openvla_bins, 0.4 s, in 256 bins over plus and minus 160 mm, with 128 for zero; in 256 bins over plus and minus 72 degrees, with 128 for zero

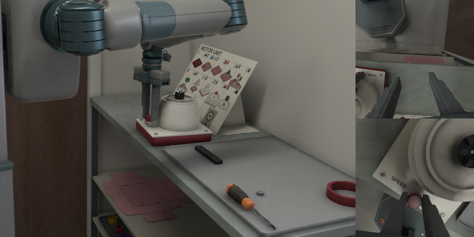R -95 -8 1694, -6 96 28, 74 23 -63, 29. L -256 -278 1798, -4 96 28, -60 -25 76, 56. Base. Camera 554, 5 -96 -28

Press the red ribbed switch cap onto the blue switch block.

128 134 131 128 128 128 35 128 128 128 128 128 128 111 128 128 128
